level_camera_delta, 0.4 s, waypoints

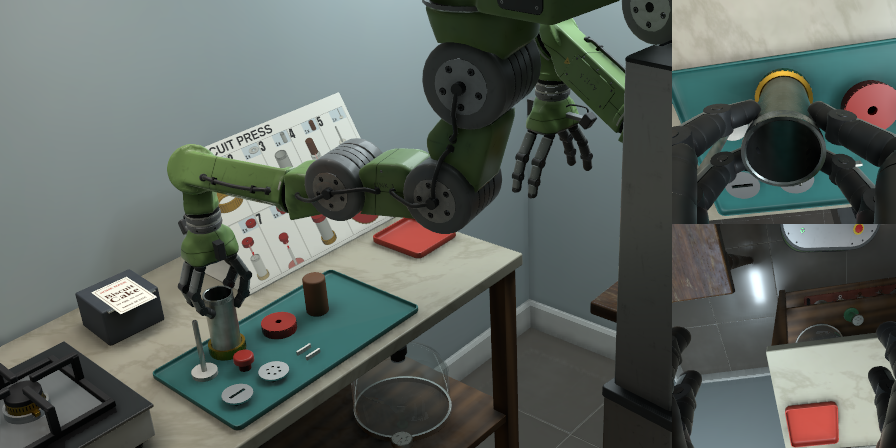R 316 727 1560, 0 100 0, -79 0 -62, 126, tips 18 -74 147, 18 74 147, -18 74 147, -18 -74 147. L -292 842 1413, 0 100 0, 82 0 58, 31, tips 19 23 145, 18 -24 145, -18 -25 145, -18 25 145. Base. Camera 947, -5 45 89, 99 10 0

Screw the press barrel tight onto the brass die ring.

R499500500500500500500 L501504498500512499485t500487496i501520493m501521493r501479493 B500500500
